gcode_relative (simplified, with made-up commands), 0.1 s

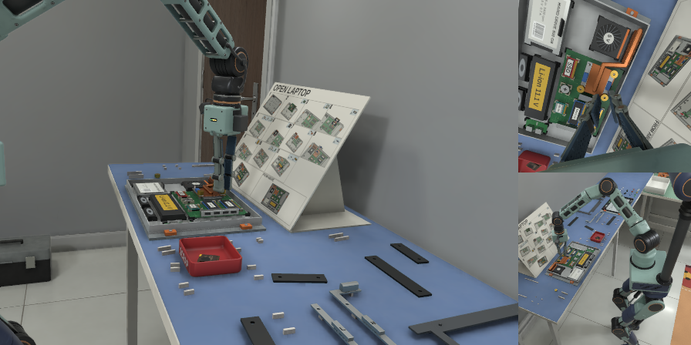R 554 -138 45, 0 0 -100, 95 30 0, 20. Base. Camera -89 -987 329, 65 73 -23, 76 -65 7

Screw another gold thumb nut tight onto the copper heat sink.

G91 G1 X0.1 Y-0.2 Z-0.4 A0.0 B0.0 C11.9 S19.9
